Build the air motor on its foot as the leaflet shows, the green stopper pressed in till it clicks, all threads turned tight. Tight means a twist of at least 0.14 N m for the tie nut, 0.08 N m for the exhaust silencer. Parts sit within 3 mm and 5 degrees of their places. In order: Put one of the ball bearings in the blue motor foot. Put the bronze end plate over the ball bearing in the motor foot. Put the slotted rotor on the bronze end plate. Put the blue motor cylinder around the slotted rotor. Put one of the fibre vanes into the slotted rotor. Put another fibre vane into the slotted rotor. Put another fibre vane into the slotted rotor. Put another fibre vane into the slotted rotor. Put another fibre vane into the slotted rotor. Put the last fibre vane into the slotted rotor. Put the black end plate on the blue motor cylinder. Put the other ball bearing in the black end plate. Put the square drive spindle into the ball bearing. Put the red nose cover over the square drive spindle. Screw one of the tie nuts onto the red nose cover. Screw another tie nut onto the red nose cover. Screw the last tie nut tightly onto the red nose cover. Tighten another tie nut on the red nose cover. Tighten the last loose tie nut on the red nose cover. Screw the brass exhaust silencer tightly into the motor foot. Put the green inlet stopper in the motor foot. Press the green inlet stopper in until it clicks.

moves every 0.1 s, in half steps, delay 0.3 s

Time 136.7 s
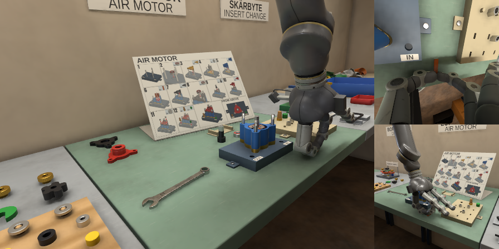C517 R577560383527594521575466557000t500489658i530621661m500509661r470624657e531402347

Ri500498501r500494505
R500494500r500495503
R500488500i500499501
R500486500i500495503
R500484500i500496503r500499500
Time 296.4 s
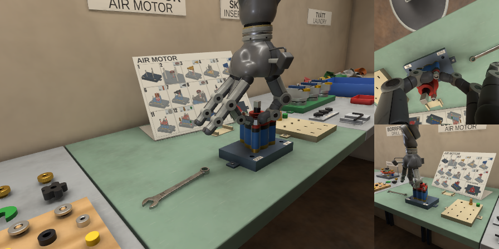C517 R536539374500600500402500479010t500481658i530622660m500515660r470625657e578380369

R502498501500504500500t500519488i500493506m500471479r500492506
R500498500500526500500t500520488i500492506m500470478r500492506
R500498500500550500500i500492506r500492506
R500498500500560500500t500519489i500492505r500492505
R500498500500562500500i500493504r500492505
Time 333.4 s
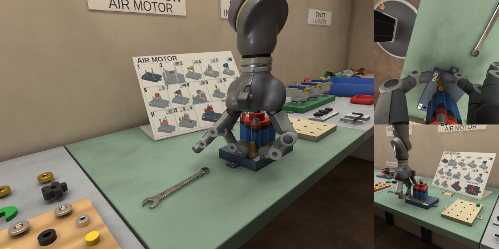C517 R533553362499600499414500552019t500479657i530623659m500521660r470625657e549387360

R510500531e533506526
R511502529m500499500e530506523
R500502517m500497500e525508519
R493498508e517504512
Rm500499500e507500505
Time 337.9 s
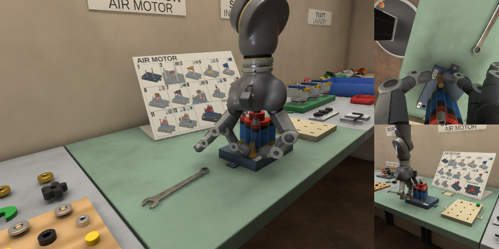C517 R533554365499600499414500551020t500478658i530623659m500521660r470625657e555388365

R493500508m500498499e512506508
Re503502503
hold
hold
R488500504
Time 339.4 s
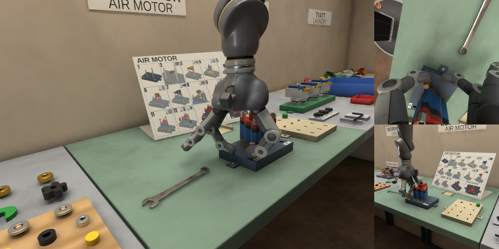C517 R525554367500600499414500552021t500476658i530623659m500521660r470625657e557391369

R530500517500494500500t500498501
R518500515500470500500
R507500505500442500500e524506517
R501500498500428500500e520508515
R501500498500432500500
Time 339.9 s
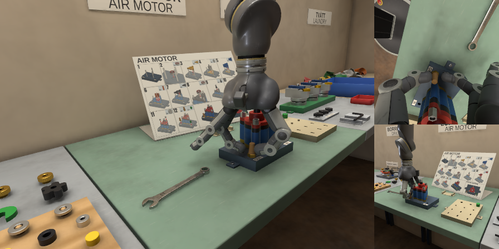C517 R532554368500600499412500547019t500478658i530623659m500521660r470625657e558389368

R500502500500458500500
hold
hold
hold
Rt500505500i500502498m500495500
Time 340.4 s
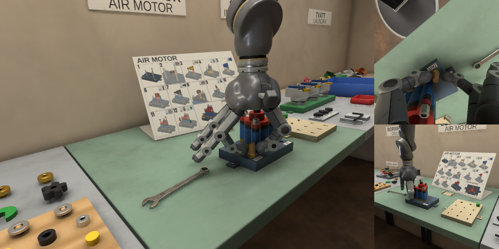C517 R532554368500600499400500498020t500477658i530623659m500521660r470625657e562391371

hold
Rt500505500m500495500
Rt500499500m500495500
Rm500499500
R498500499t500505497i500501499m500492495r500497503
Rt500512493i500498502m500483489r500493506
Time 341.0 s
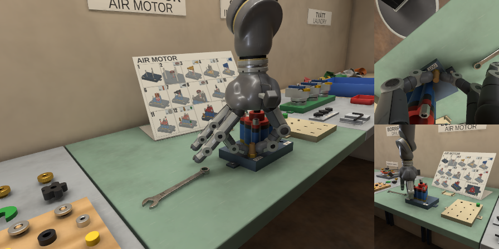C517 R532554368500600499400500498012t500481658i530622660m500516660r470625657e562391371

Rt500517490i500494505m500477485r500493506
R500498500500514500500t500515491i500492506m500478486r500492506
R500498500500538500500t500516491i500492506m500477486r500492506
R500498500500554500500i500494505r500492506
R500498500501558498500i500493505r500492505e488496492
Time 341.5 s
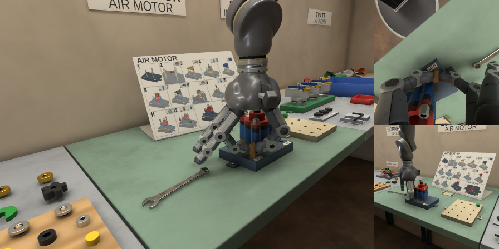C517 R532554368500600499400500500009t500481657i530618663m500513659r470618662e562391371

R498500499501558498500i500496503r500492505
R499500497500560500500r500492505
R499500497500558500500r500492504
R499500497500558500500e489498490
R499500497500544500500
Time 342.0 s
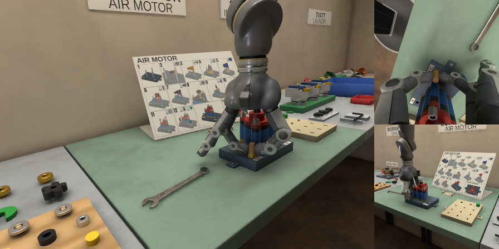C517 R532554368500600500413500549008t500482658i530608671m500513659r470606671e559390369

R499500497499520497500r500495502
hold
R499500497500500500500
hold
hold
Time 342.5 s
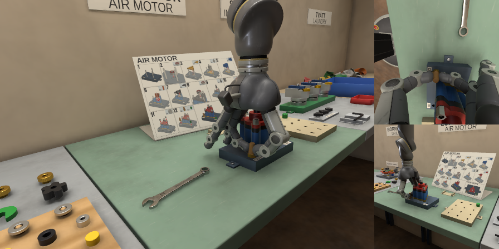C517 R532554369500600500437500578008t500482658i530608671m500513660r470597675e556389367

hold
R500500500500500500500
hold
hold
hold
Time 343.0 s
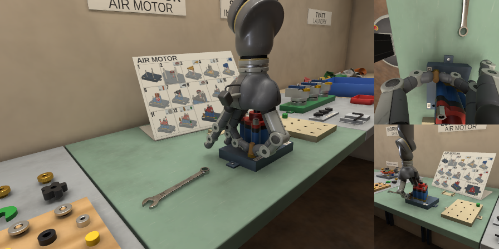C517 R532554369499600500437499578008t500482658i530608671m500513660r470595676e556389366

R500500500500500500500
hold
hold
hold
Rt500511494m500483490
R499500497499500497500t500503498m500494497
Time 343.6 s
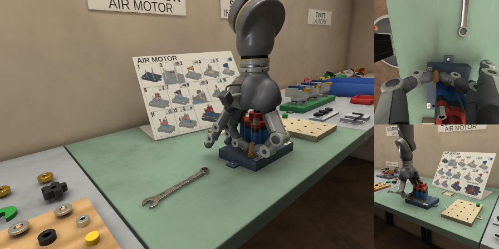C517 R532554369498600500437499578008t500482658i530608671m500513660r470595676e555388366

Rt500499500m500501500
R499500497498496499500t500498500m500502500
R498500499501468498500t500497500m500503500
R500500500501438498500t500496500m500504500
R502500501501424498500m500503500
R502500501500422500500i500501499m500503500r500502499
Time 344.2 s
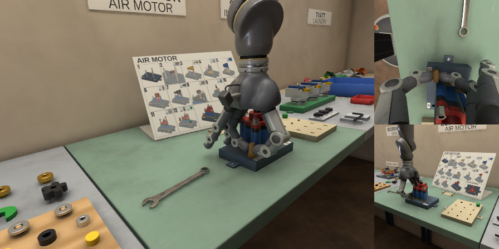C517 R532554368499600500436500577011t500480658i530608671m500515660r470595676e557389367

R500500500500420500500t500500499i500508494r500515492
R500500500500426500500t500501500i500511492r500517491
R500500500500456500500i500510492r500516490
R500500500500484500500i500506495r500515489
Ri500508493r500512490
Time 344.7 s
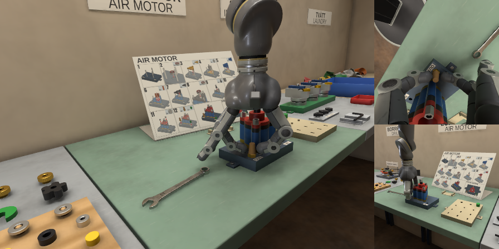C517 R532554368500600500402500519019t500477658i530607671m500519660r470599674e560390370

Ri500508493r500509493
hold
R501498498i500503497
Rt500504500m500496500
Rt500505500i500501499m500495500
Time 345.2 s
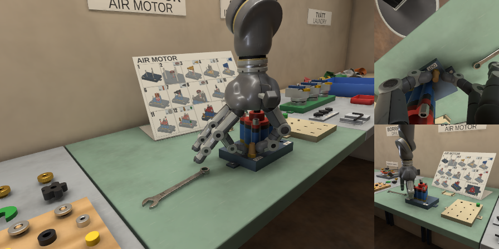C517 R532554368500600500400500498019t500478658i530621660m500520660r470622659e561390370

Rt500505500m500495500
Rt500499500m500495500
R500500500t500499500m500499500
Rt500505497i500498502m500491495r500497502
Rt500512493i500495504m500483489r500493506
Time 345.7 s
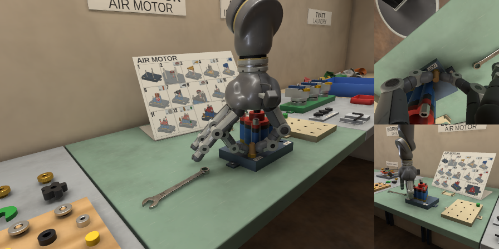C517 R532554368500600500400500498011t500481658i530624657m500516660r470624657e561390370

Rt500516490i500492506m500477484r500492506
R500500500500506500500t500515491i500492506r500492506
R500500500500526500500t500516491i500492506m500476485r500492506e502500501
R500500500500548500500i500492505r500492505
R500500500500558500500i500492505r500492505
R500500500500560500500i500492505r500492505
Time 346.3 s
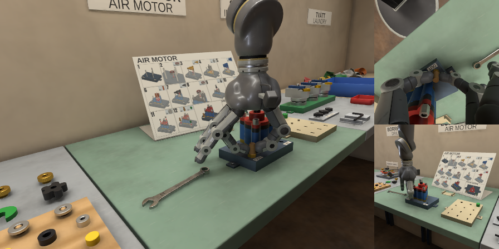C517 R532554368500600500400500500008t500482657i530617663m500514659r470616664e561390370

R500500500501558498500i500494504r500492505
R500500500501558498500i500494504m500475484r500492505
R500500500500560500500i500494504r500492504
R500500500500556500500i500493504e494500498
R502500501498534499500i500493504r500496502
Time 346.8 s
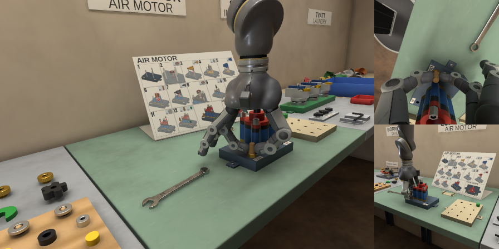C517 R532554368500600500413500549008t500482657i530605670m500514660r470604672e558389368

R504502501498512499500
hold
hold
R500500500500500500500
hold
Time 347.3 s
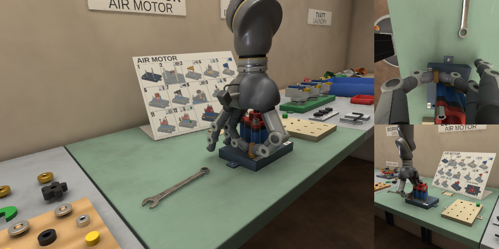C517 R532554368500600500437500578008t500482657i530596676m500514660r470595676e558389368

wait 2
Rt500513493m500478486
Rt500506497m500490495
Rt500499500m500501500
Rt500498500m500502500
Rt500497500m500503500
Rt500496500m500504500
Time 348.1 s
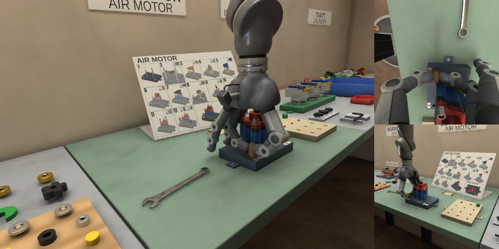C517 R532554368500600500437500578008t500482658i530595676m500514660r470595676e557389367

Rt500495500i500512493m500505500r500512493
Rt500497500i500517491r500517491
Rt500499500i500522486r500522486
Rt500501500i500516489r500516489
R500498500i500511491r500511491
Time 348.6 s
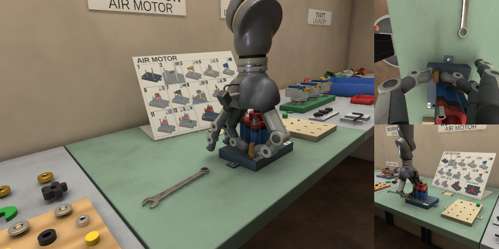C517 R532554368500600500437500578019t500477658i530601673m500519660r470601673e557389367

R502482501i500507494r500507494
R504458501501502498500
R506430508501510498500r500505496
R505408517500518500500t500499500
R512404538500526500500i500501499
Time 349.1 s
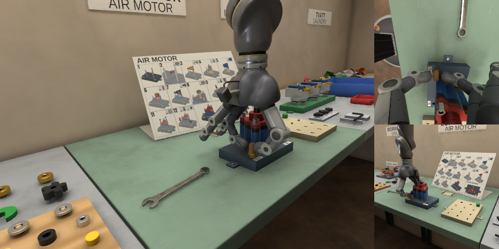C517 R532551368500600500438500578020t500477658i530623659m500520660r470621661e559388367

R519412562498532499500r500501499
R527432581497536501500e589478501
R537452595497538501500m500501500e575494509
R545472602498540499500e557506513
R549488602500542500500e544514520
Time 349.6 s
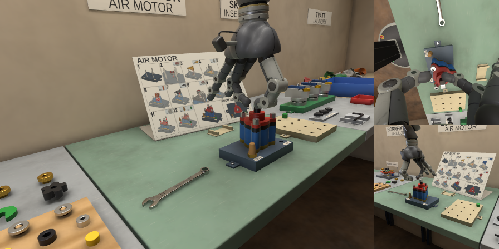C517 R535527378500600501456500590020t500477658i530625657m500520660r470625657e579373363

R552502601500542500500e536522523
R556510600500542500500t500499500e531528528
R560518595502542501500e528532529
R564524590503544499500e525534530
R567532587501542498500
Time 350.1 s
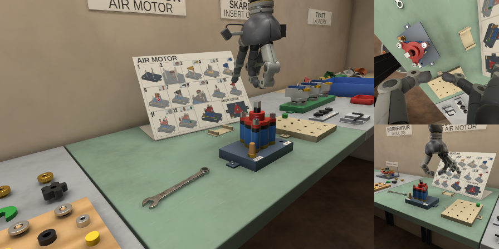C517 R548523406500600499494501600021t500476658i530625657m500521660r470625657e595375367

R566536584502540501500m500501499
R570544579502538501500
R570548573503536499500m500501500
R568556566503534499500
R564562558503530499500e525564532
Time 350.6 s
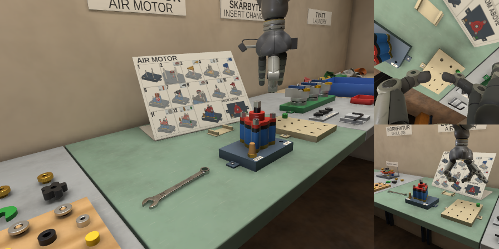C517 R566531431500600499534501594022t500476657i530625657m500522660r470625657e602386376

R551560543502522501500
R531552526502516501500
R513534511503508499500
R501512503503502499500
R500500500
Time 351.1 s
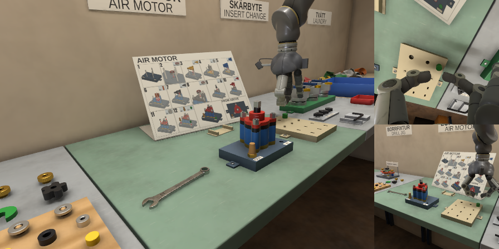C517 R583547446500600499558501581023t500476657i530625657m500522660r470625657e609403385

hold
hold
hold
hold
R500510500
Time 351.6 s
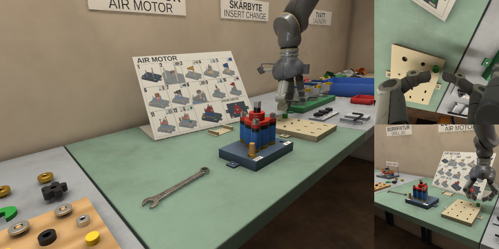C517 R584550447500600500560500580023t500476657i530625657m500522660r470625657e609407386

R500520500
R498524499
R498520499502498501500
R500512500
R501504498500500500500
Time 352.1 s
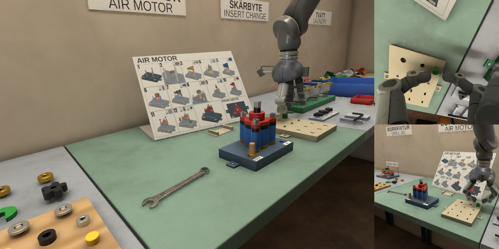C517 R584553447500600500560500580023t500476657i530625657m500522660r470625657e608408387

hold
Rt500504500m500496500
Rt500505500m500495500
Rm500495500
Rt500503500m500495500
Rt500503500m500495500
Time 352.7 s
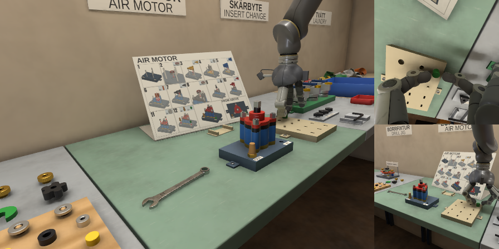C517 R584555446500600500560500580022t500476658i530625657m500522660r470625657e608410388

Rt500503500m500495500
Rt500499500m500499500
Rt500501498i500497503m500496497r500497502
Rt500502498i500495505r500496504
R500500500t500504498i500494505m500495498r500494505
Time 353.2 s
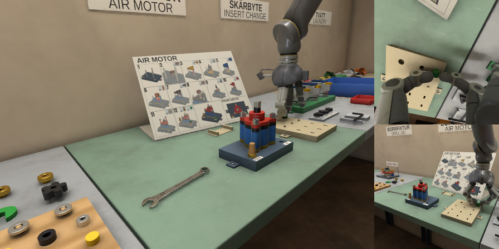C517 R584555446500600500560500580010t500481658i530625657m500515660r470625657e608410388

Ri500497503r500494505
Rt500505498i500499501m500494498
Ri500501499m500493497r500495504
Rt500505497m500492496r500495503
Rt500506497i500499501m500491496r500496503
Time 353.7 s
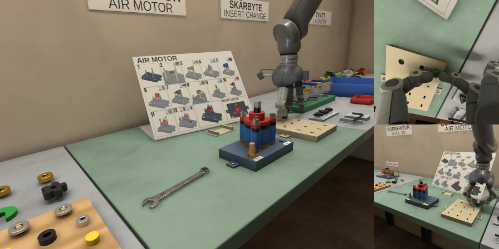C517 R584555446500600500560500580010t500481658i530617664m500514660r470619662e608410388

Ri500496503m500490496r500496503
Rt500507497m500489495r500496503
hold
Rt500508496i500497502m500488494
Rt500509495i500497502m500488493r500498501
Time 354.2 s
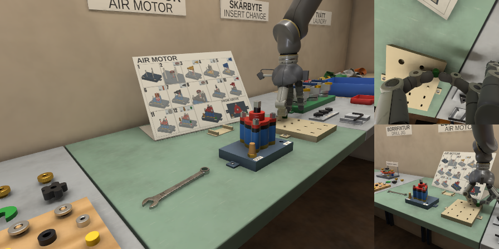C517 R584555446500600500560500580010t500481658i530617664m500514660r470612667e608410388

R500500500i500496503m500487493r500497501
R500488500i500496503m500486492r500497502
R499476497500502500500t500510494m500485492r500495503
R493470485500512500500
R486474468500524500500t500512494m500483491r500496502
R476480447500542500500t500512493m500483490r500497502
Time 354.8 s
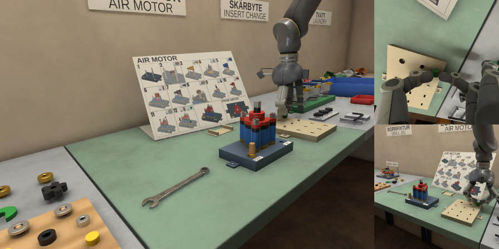C517 R584553446500600500560500580010t500481658i530609669m500514660r470606671e608409387

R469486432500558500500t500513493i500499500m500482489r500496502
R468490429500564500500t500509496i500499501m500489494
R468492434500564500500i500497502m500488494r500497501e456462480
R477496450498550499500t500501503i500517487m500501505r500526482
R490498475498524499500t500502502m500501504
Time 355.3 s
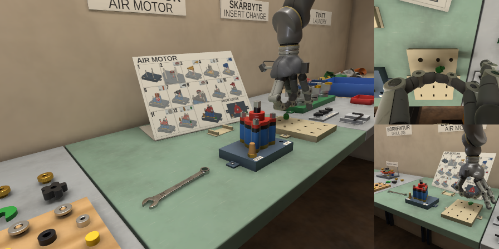C517 R578547434500600501585500553000t500487655i530607670m500505655r470600674e602398383

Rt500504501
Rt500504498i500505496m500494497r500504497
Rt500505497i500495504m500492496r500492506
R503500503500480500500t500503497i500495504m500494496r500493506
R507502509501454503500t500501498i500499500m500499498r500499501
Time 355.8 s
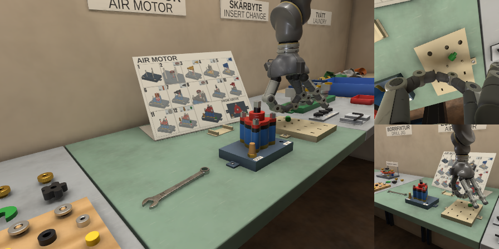C517 R574546425500600500597500526000t500488659i530623658m500508660r470624658e594392380

R510502514501438503500t500495499i500505496m500507500r500506495
R510500514501434503500t500499500i500506495m500505501r500506495
R509500512502434501500t500494500m500508501
R507500509502434501500t500498500m500503500r500503497
R507500509502434501500t500495500i500502498m500505500e543514504
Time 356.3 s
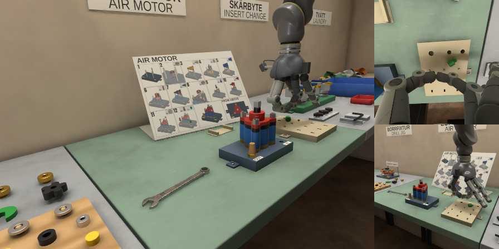C517 R576547427499600501581500558001t500486658i530623659m500510659r470622660e599393381

R507500509502436501500t500499500m500501500e544514503
R507500509502436501500t500496500m500504500r500503497e535514502
R507500509502434501500t500499500m500501500e533516503
R507500509502434501500t500496500m500504500e534514501
R507500509502436501500t500498500m500501500
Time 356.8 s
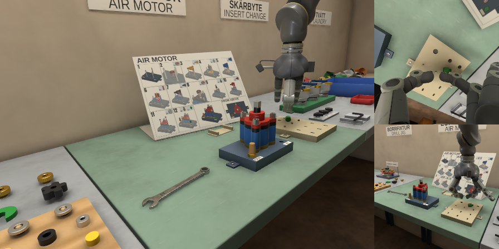C517 R578547430498600502531499595011t500482658i530623659m500516660r470622659e609396382

R507502509502436501500t500496500m500504500
R506502508504436501500t500499501m500501500
R506502508504434501500t500496501m500504500
R507504509504434501500t500499500m500501500
R507506509504436501500t500497500m500503500
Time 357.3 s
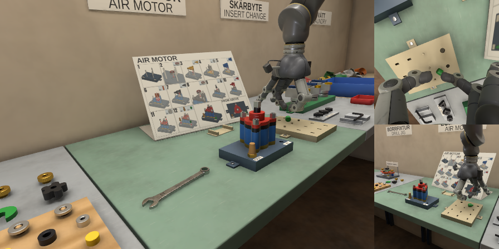C517 R579547432496600502468497595018t500478657i530623659m500520660r470622659e618400382

R507506509504436499500
R506510508503434499500e522524503
R502514505503436499500e520526505
R503512503503456499500e512516502
R502504501503482499500e504506501
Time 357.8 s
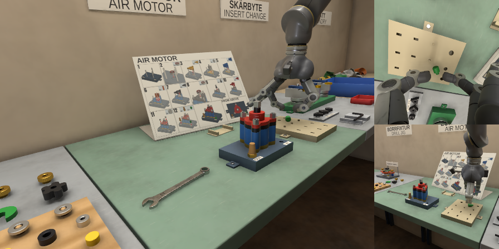C517 R581548435494600502418494558025t500475658i530623659m500523660r470622659e625404382

hold
R498500499500500500500
hold
R500500500
hold
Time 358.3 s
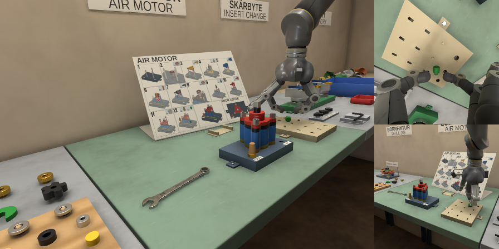C517 R582550436495600502406494534026t500475658i530623659m500524660r470622659e628408383

R498510499
R499526497
R499532497
R498528499
R500518500
hold
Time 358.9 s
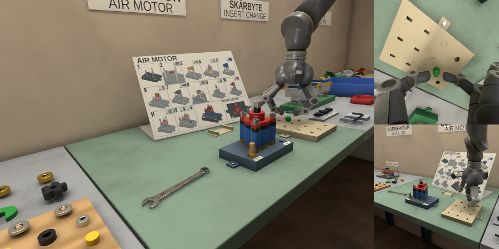C517 R582553435495600502406494534026t500475658i530623659m500524660r470622659e627410383

hold
Rt500502501i500502498m500498500r500502498
Rt500506501m500495500
Rt500505500m500495500
Rt500504500m500495500r500503497
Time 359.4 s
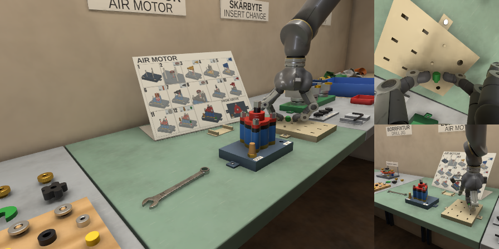C517 R581557435495600502406494534025t500475657i530623659m500524660r470622659e626413385

Rt500503500m500495500
Rt500503500m500499500
Rt500499499i500502498m500498498
R500502500t500500498i500499500m500495497r500501499
Ri500496504m500496498r500497503
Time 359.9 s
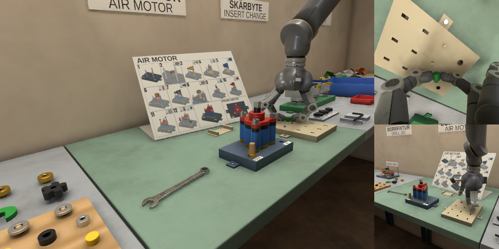C517 R581557435495600502406494534014t500480658i530622659m500518661r470621660e626413385

R500502500t500501499i500496503r500496503
R500502500i500498502r500497502
R500504500t500502500i500497502m500497499r500497502
Ri500495503m500496499r500494504
Ri500494504r500492505
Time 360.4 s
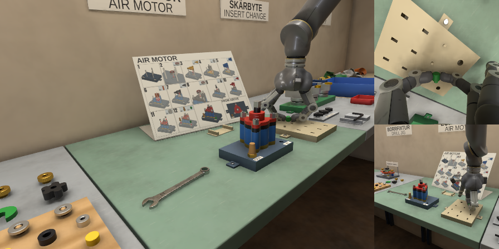C517 R581557435495600502406494534014t500480657i530616664m500517659r470616664e626413385

Rt500503499i500492505m500495498r500492505
Ri500492505m500494498r500492505
Rt500504499i500492505m500493497r500492505
Ri500492504r500492504
Ri500494503r500494503
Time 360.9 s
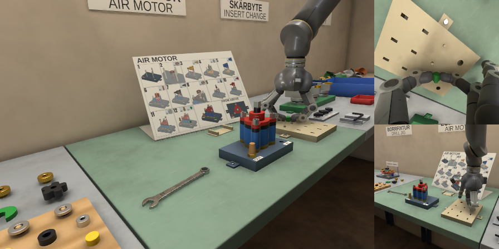C517 R581558435495600502406494534013t500480657i530608670m500516659r470607670e626413385

R500500500500500500500i500495502r500495502
R500498500i500495502r500496502
R500494500
R500488500r500498501
R501486498
